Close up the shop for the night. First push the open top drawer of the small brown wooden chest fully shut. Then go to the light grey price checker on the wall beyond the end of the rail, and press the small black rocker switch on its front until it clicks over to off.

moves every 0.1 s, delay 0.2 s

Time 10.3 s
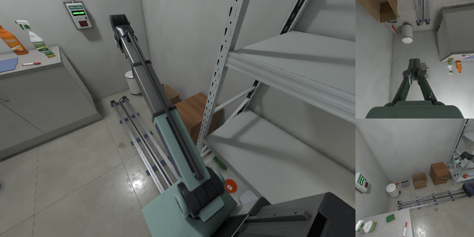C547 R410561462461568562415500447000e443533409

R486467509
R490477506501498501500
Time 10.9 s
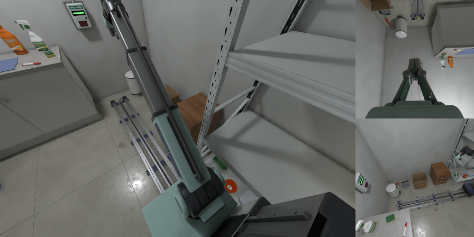C547 R403544466456567560419500441000e438519414

hold
hold
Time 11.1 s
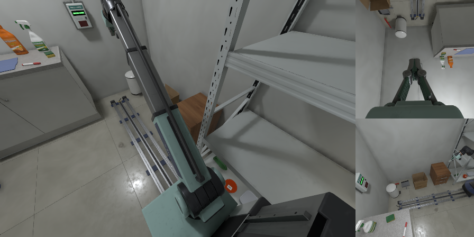C547 R403544466456567560419500441000e439519414

B502500500
B507500500
B512500500
B517500501
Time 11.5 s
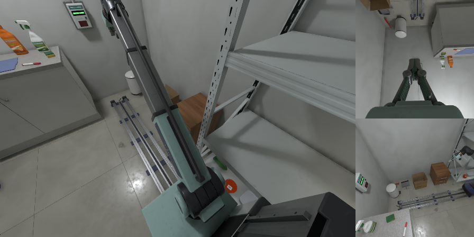C547 R403544466456567560419500441000e438519415

B521500501
B526500500
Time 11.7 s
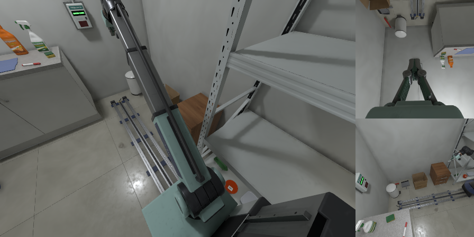C547 R403544466456567560419500441000e438520415

B530500500
B535500500
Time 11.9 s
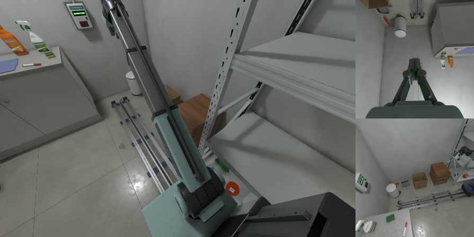C547 R403544466456567560419500441000e438519415

B539500501
B543500501
